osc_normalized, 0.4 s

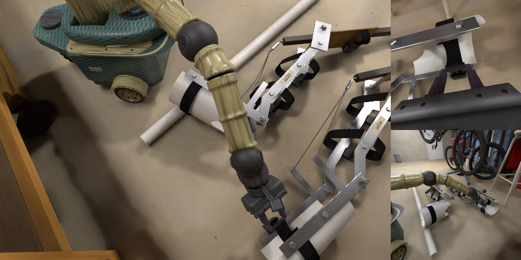R 569 -642 129, 44 -50 -74, -71 -70 6, 45. Camera 434 -731 871, -15 42 -89, 99 13 -11

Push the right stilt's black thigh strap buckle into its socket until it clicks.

[-0.009, 0.004, -0.052, 0.003, 0.005, 0.000, 0.46]
